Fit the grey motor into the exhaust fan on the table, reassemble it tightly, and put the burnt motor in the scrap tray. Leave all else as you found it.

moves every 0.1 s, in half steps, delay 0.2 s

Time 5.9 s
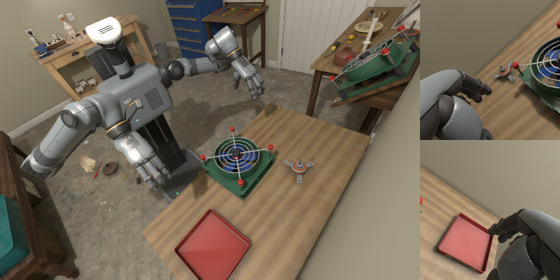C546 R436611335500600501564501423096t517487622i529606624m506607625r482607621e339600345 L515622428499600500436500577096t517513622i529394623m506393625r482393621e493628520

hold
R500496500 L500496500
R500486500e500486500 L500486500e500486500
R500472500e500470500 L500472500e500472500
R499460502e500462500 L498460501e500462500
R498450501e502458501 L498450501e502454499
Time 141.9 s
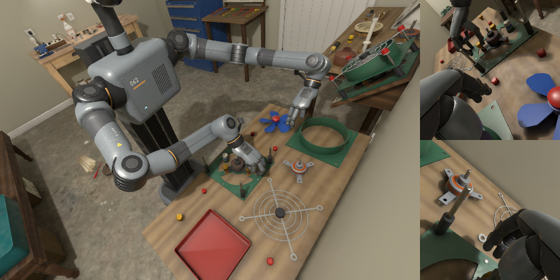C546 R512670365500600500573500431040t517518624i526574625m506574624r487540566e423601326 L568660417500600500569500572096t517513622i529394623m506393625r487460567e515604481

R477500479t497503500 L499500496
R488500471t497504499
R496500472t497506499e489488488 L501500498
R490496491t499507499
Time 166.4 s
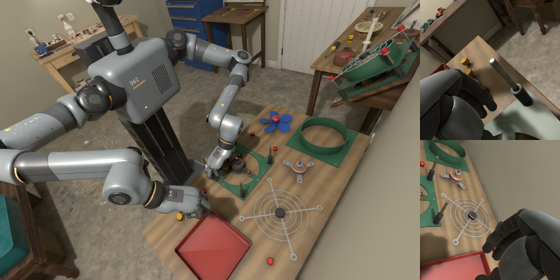C546 R462630308500600500600500502031t517523623i526570624m506571624r487540567e351563318 L473671365500600502574499567051t528493624i526426624m506426624r487460566e514607462

L542502506t485493498
R506500502 L526502526t493501500
L503498534t496505501
R501496504 L486498533t499508502
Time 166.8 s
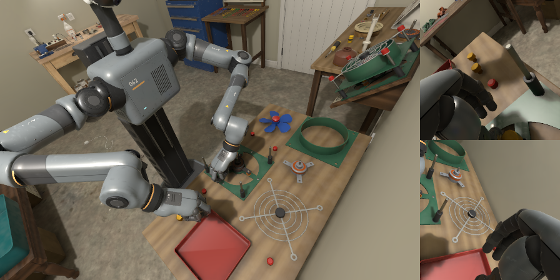C546 R462631306500600500600500502031t517523623i526570624m506571624r487540567e351563318 L479671362500600501575500566024t515467621i526426624m506426624r487460566e514606463

L472500523t502510502
R498500499 L462500508t508507502
L462502495t512502502
L465502484t512495501
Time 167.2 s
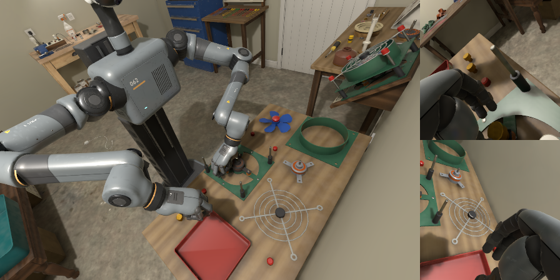C546 R463631307500600500600500502031t517523623i526570624m506571624r487540567e352564318 L479671368500600500575500566036t505479622i526426624m506426624r487460566e515605468

L475500470t513487501
R495500496 L488500463t509480500
R495502494 L504500466t505473499e497498474
L514498473t500468498e501492484
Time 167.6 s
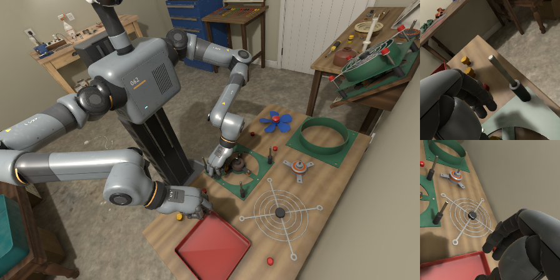C546 R463630308500600500600500502031t517523623i526570624m506571624r487540567e352564318 L475671366501600501575499566056t517499623i526426624m506426624r487460566e514607465

L519498485t498464497
L518498497t496462496
L505498512t497465495
L492498527t499473494
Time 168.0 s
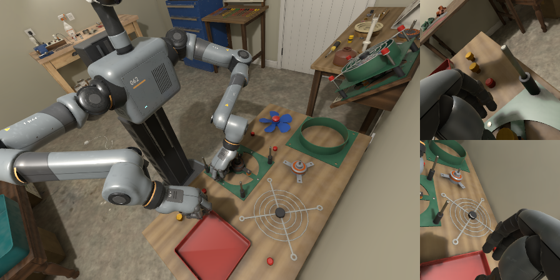C546 R463630307500600500600500502031t517523623i526570624m506571624r487540567e351563318 L479671363501600501575499566051t523494624i526426624m506426624r487460566e514605462

R497496503 L479496529
R500496506 L467496526t505489497
L456496514t509493498
L451496504t512494499
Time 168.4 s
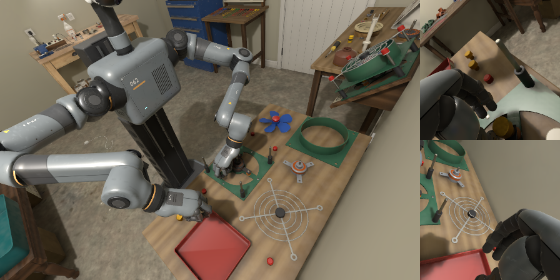C546 R462631306500600500600500502031t517523623i526570624m506571624r487540567e351563318 L481671366501600500575500566025t509468621i526426624m506426624r487460566e515605466

L452496492t515494500
L457496483t519490500
L472498481t522488500
L503500484t519496500
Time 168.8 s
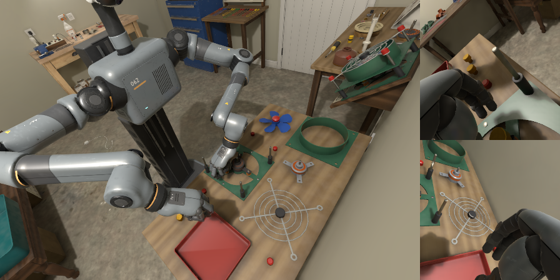C546 R463631307500600500600500502031t517523623i526570624m506571624r487540567e352564318 L476671364500600499576500565033t503476621i526426624m506426624r487460566e514606463

L525498486t502509501
L532500499t494513502
L528500512t493512502
L526502526t492516502
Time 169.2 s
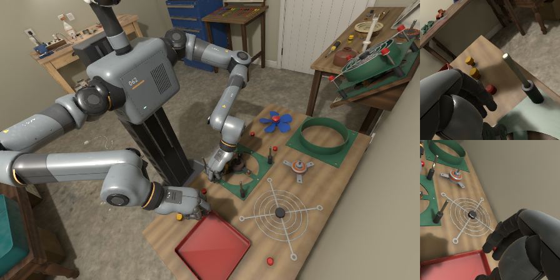C546 R462630307500600500600500502031t517523623i526570624m506571624r487540567e351564318 L476671361499600500575500566025t524468621i526426624m506426624r487460566e514606462

R499498502 L519500541t495518502
L511498547t499519502
L503496532t502512501
Lt502503501
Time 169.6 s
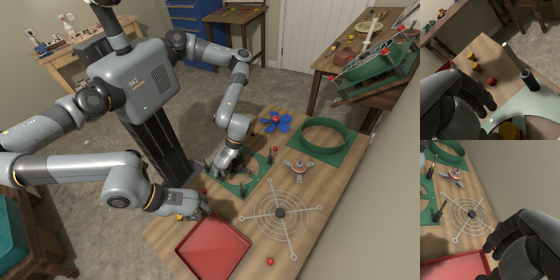C546 R462631306500600500600500502031t517523623i526570624m506571624r487540567e351564318 L481670365500600500575500566035t513478623i526426624m506426624r487460566e515605466

hold
Lt502498500
R500500500 L497504497t502496500
L490508493t502495500
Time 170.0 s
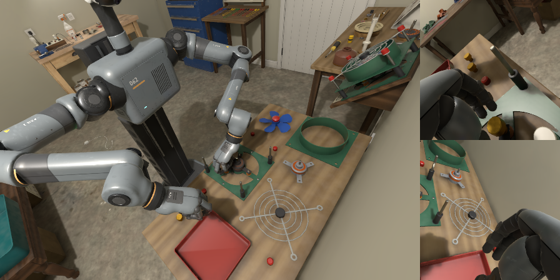C546 R462630307500600500600500502031t517523623i526570624m506571624r487540567e352564318 L481669369500600500575500566044t515486624i526426624m506426624r487460566e515604470

L480512490t501494500
L473512494t501493500
L471504498
L468500495
